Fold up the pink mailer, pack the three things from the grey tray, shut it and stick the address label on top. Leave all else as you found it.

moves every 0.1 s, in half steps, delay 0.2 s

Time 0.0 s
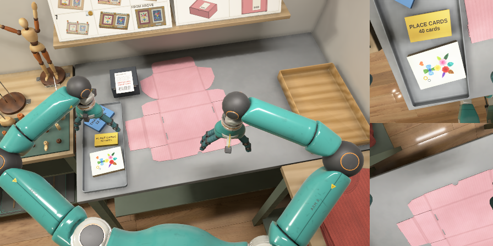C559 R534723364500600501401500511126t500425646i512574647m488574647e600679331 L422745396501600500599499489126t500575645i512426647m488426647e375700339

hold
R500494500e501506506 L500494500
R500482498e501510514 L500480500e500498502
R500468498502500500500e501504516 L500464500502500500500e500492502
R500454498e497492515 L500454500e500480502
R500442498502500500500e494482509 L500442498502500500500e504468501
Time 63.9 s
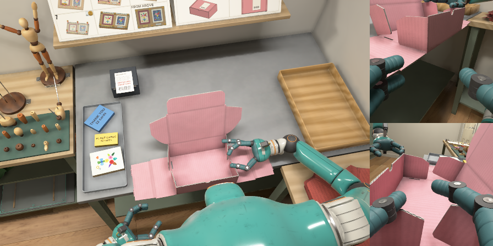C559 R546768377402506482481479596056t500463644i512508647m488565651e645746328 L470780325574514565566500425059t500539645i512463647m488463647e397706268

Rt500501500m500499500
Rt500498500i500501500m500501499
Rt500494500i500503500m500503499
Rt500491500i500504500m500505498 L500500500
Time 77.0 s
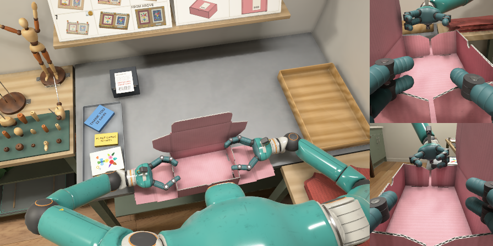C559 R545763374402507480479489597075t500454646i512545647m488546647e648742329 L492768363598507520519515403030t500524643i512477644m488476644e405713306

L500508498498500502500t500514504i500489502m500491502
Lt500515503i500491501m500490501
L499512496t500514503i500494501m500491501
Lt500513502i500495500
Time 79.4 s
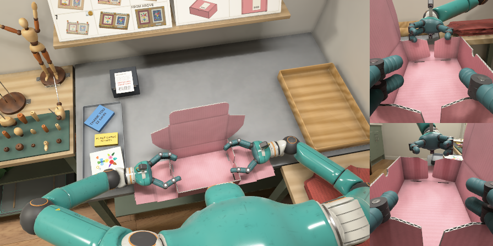C559 R545768374402507481480487597074t500455646i512545647m488546647e646744327 L492763364598507520519514403060t500539645i512462646m488462646e404709305

Rt500498500
R500500500m500499500 L500500500
hold
hold
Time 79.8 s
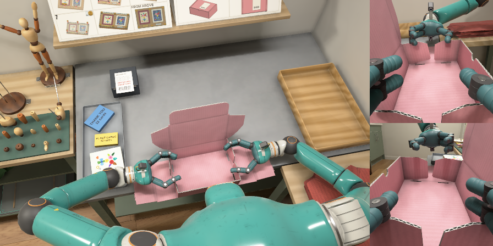C559 R545768374402507481480487597074t500454646i512545647m488545647e646744327 L492761364598507520519514403061t500540645i512461646m488461646e403708305

hold
Rt500499499
R500504500
R500508498 L502502498
R502510498
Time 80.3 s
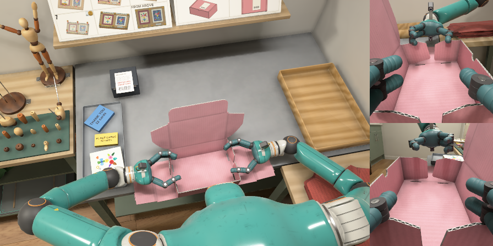C559 R545767374402507481480487597075t500453645i512545647m488545647e646744327 L492761364598507520519514403061t500540645i512461646m488461646e403708305

hold
R500508498500498500500
Rt500499501
R500508498500500500500
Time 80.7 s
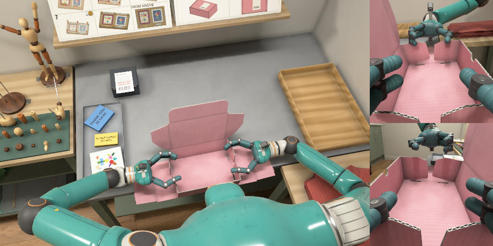C559 R546768374402507481480487597074t500454645i512545647m488545647e646744327 L493761363598507520519514403061t500540645i512461646m488461646e403708305

hold
hold
Rt500499500m500499500 L498500500t500499500i500501500m500501500
R501510496502500500500t500509500i500491500m500491500 L487500496t500497500i500502500m500502500
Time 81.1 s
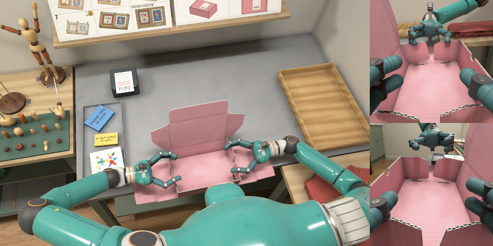C559 R546768374402507480479487597074t500454646i512545647m488545647e646744328 L493761363598507520519513403061t500540645i512461646m488461646e403708305

R501512494504500501500t500511500i500488500m500488500 L474500488t500493500i500505500m500505500
R501512494504500501500t500511500i500488500m500488500 L454500474498496500500t500500501i500501500m500501500
R501512496506500501500i500495500m500495500 L438502459498490500500t500502500
Rt500501500m500499500 L432510444496482501500
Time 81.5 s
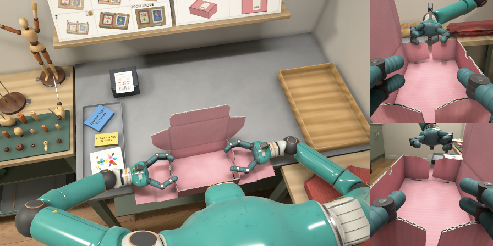C559 R546768374402507480479485597055t500465646i512536647m488537647e646744327 L488761361598507521519513403054t500536645i512464646m488464646e402707303

R501512496t500511497i500490498m500491498 L436518433492474501500
Rt500519494i500483496m500483497 L444526424490466500500
R500512500500500500500t500514496i500486497m500486497 L455532419490464500500
Rt500502499i500496499m500495499 L471540416490466500500
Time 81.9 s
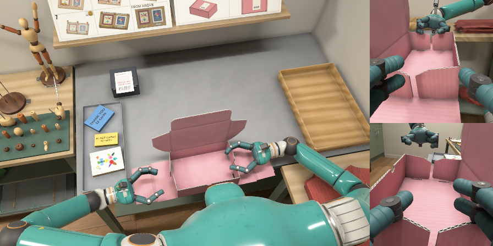C559 R546769373402507480479484596038t500474644i512528646m488530646e646745327 L474764348593509536535509407058t500539645i512463646m488463646e397702289

R500510502500500502500t500494502i500504501m500502501 L487546417492470499500
R500510500t500491503i500507502m500504502 L501546421492472499500
Rt500491503i500507502m500505502 L508542428494476501500
Rt500492502i500505501m500505501 L509532447496484501500
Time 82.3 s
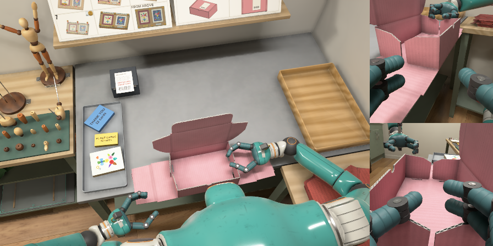C559 R546769373402507480479484597024t500481642i512522645m488523645e646745327 L469774330581512557557503418058t500539645i512463646m488463646e396701273

Rt500492502i500504501 L506522464496490499500
Rm500504500 L503510484
Rt500492501i500502500
L500500500
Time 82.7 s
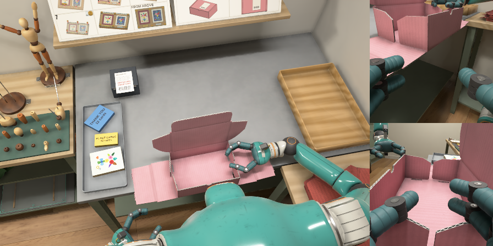C559 R546769373402507480479484596033t500477644i512528646m488526646e646745327 L470780320574514566566500425058t500539645i512463646m488463646e397705265

Rt500493501i500501500m500503500
Ri500501500
hold
R503514496 L502510500
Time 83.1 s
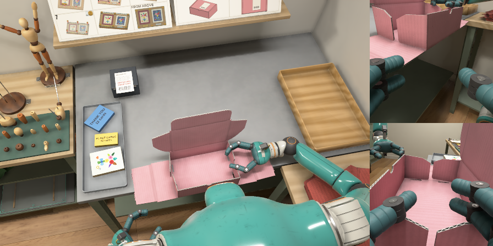C559 R546769374402506480479484596036t500475644i512529646m488527646e645745327 L470780320574514566566500425058t500539645i512463646m488463646e397706265

R503516496 L503528496e505524507
Rt500493501 L503548494e509542508
Rm500503501 L505566497e515560507
L505566507e518560511
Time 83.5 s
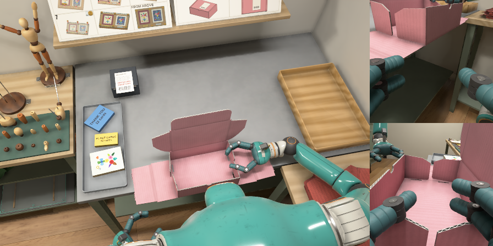C559 R546769374402506480479484596036t500475644i512530646m488528646e645745327 L471784319574514566566500425058t500539645i512463646m488463646e397708265

L504546527
L501524543
L498510548
L494500550
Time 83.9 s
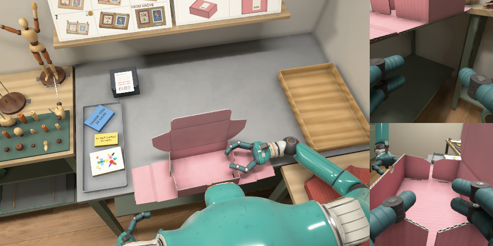C559 R546769374402506480479484596038t500474644i512530646m488529647e645745327 L471796323574513566566500425058t500539645i512463646m488463646e401720268

L492496549
L493486539500500502500
L497470528502500502500
L497460516507504505500
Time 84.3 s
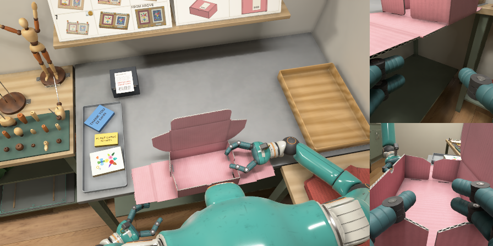C559 R546769374402506480479484596038t500474644i512530646m488529647e645745327 L470796333574514566566500425058t500539645i512463646m488463646e401721273

L496458510518512513500
L497464508525516518500
L499470508529518521500i500499500
L501474508531520523500
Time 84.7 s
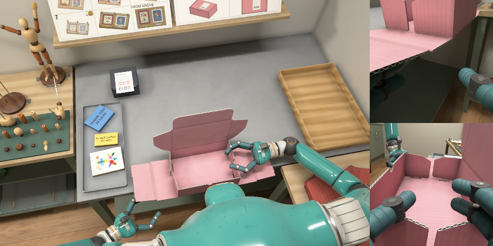C559 R546769374402506480479484596038t500474644i512530646m488529647e645745327 L469788336577514562561512422058t500539645i512463646m488463646e399715274

L503478509531522523500
L503480509531522523500
L505480509531522523500
L504480511531520521500i500500501
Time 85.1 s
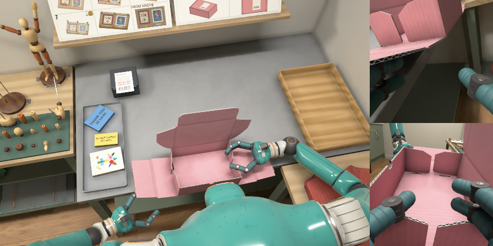C559 R546769374402506480479484596038t500474644i512530646m488529647e645745327 L470782337583515554545539420059t500539645i512462646m488463646e398710275

L506480515531520521500
L507482519531520523500
L507482521531522523500
L508480524531522523500
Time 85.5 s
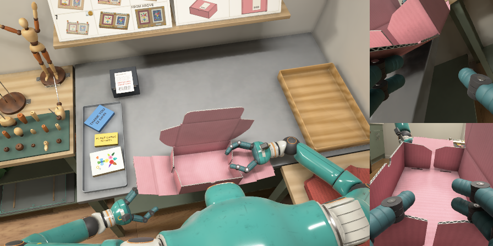C559 R546769374402507480479484597039t500473644i512530646m488530647e646745327 L471778340588519544524563426059t500539645i512462647m488463646e397706278

L508480524529520523500
L512480524529520523500i500498500
L514480527531520523500i500497500
L516480527531520523500
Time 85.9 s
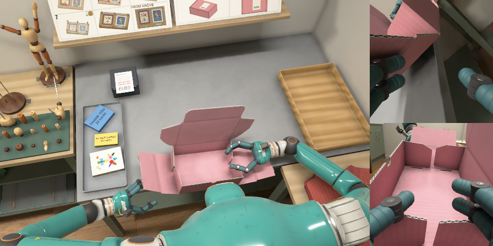C559 R546769374402507480479484597040t500473644i512530646m488531647e646745327 L472774344590526536500580440058t500539645i512464647m488463646e396702281

L518480527531520523500i500496500
L518480527531520523500
L520480528529520523500i500496500
L528482529529520523500i500495500
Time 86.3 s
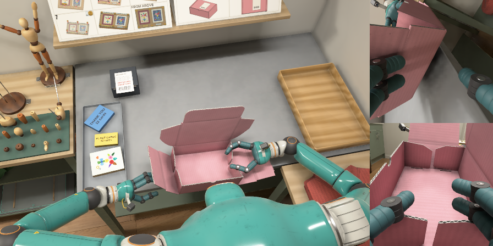C559 R546769374402507480479484597040t500473644i512530646m488531647e646745327 L476770349589535529477590462058t500539645i512464647m488463646e396698285

L539482531531522523500
L547486532529520523500
L552490531524516524500
L548498526516510527500
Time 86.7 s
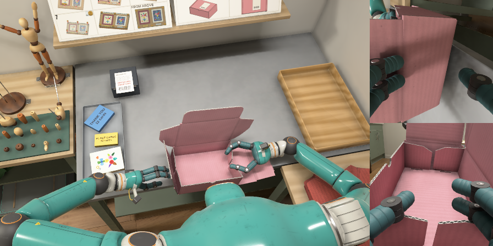C559 R546769374402507480479484597040t500473644i512530646m488530647e646745327 L482766356586545524456589488059t500539645i512463646m488463646e397695292

L538504516507502530500
L539510509503498529500m500497501
R500520498 L536512506501496529500
L526512502499494530500i500489503m500492502
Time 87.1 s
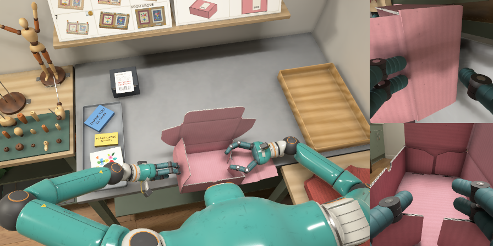C559 R546768373402507480479485597044t500470645i512530646m488532647e646745327 L490766360576559525439579500054t500539645i512467645m488467645e400688304

Rt500500501m500498500 L518510503499494532500i500487503m500490501
Rt500501500i500499500m500497499 L512510504499494530500i500484503m500489501
L506510503500494524500i500487502m500491501
Rm500497500 L500510502500496514500i500490501
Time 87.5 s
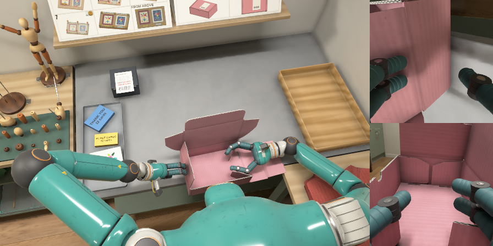C559 R546770373402508480479484596045t500469645i512530646m488533647e646745327 L494768361562574527424565498058t500539645i512464647m488463647e412670323

Ri500501500 L500510502499498508500i500492501
Rt500499500 Li500494501m500499500
Li500496501m500504499
Rm500497500 L504506501498498502500i500497501m500505499
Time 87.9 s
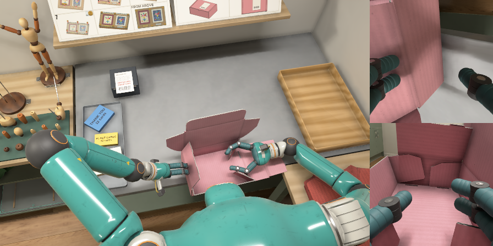C559 R546770373402507480479483596044t500470645i512529646m488533647e645745326 L494768361555578528419558497064t500539645i512458647m488457647e422661331

R498508498 L502500498497496493500i500498501
R498510498t500501500i500499500m500496500 L498494498498496486500i500498501m500502500
Rt500502500m500495500 L492492497499498480500i500497500
Ri500498500 L487492496498500473500
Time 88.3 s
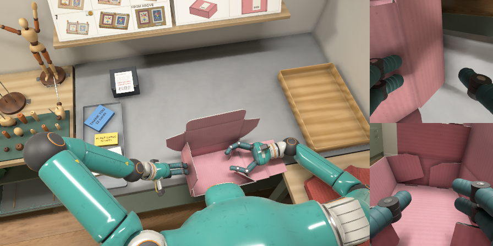C559 R546770374402507480479482596045t500469645i512530646m488533647e645746326 L494768361558577528421561496060t500539645i512461647m488462646e420662330

R501510496t500500501i500499500m500496500 L483494495499500471500i500499499
Rm500497500 L478496496498502473500i500503499e438590409
Rt500499500i500501500 L480498497498502473500i500504499e460578424
R498508498492500499500t500499500 L485500495497500471500i500503500
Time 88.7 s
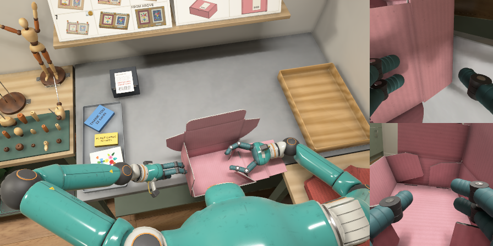C559 R546770374402507480479482596043t500471645i512529646m488532647e645746326 L491765360571564528434575496061t500539645i512458647m488462646e405677313

R498506498486500498500m500497500 L481502491491494470500i500502500
R498504498480498497500t500499500i500501500 L476508486483488471500
R500500498472498495500 L475508482476484474500
R500498498466500496500t500499500 L475512480474482475500
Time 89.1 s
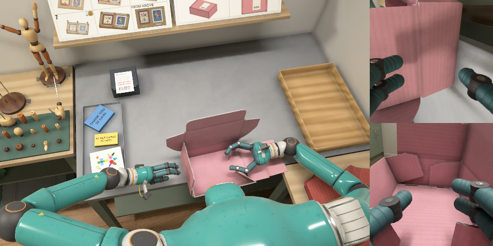C559 R546770374402508480479486597044t500470645i512529646m488533647e646745327 L487765358583549527451587491059t500539645i512462647m488462646e398692298

R500496498464500496500m500498500 L477514480471480477500
R503496496464500494500 L479516480471480477500
R509498497466500494500 L481516481471480477500
R515500496472498495500t500499500i500501500 L481518481471480477500
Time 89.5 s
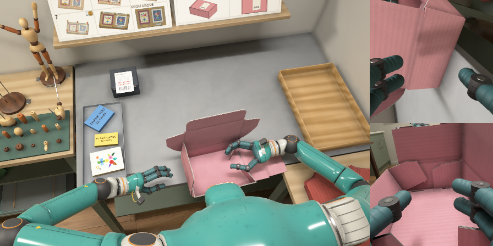C559 R546767374403508479479506598045t500469645i512530646m488533647e647743329 L482767353587539530471590468059t500539645i512462647m488462646e397698289

R525504496480498499500 L483520481471480477500
R523506498t500499500e504504488 L488516486480486485500
Re498510489
L500502502498500498500
